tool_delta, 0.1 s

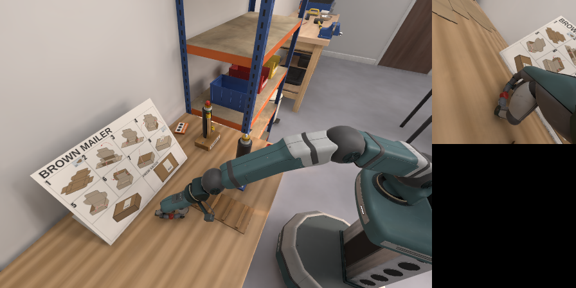R -139 663 310, -17 98 -1, -98 -17 -8, 6, tips 17 33 106, 18 63 107, 6 45 63. Base. Camera 1440, 2 70 72, 100 -3 0

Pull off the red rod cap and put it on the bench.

R500499502500500500513t500489502i499506500m500500506 B500500500
